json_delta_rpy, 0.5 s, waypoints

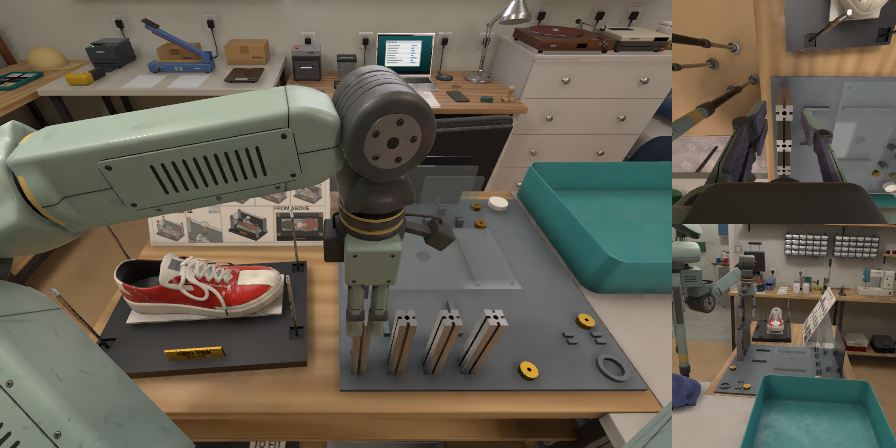R 421 -185 187, 0 0 -100, 88 -48 0, 44. Base. Head -29 41. Camera 230 -40 536, 66 -36 -66, -48 -88 0

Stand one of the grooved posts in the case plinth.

{"arm": {"position": {"x": 0.4, "y": -2.3, "z": -88.1}, "rotation": {"roll": -0.1, "pitch": 0.0, "yaw": 0.0}, "grip": 0.30}, "base": {"forward": 0.1, "left": -0.1, "turn_left": 0.0}}
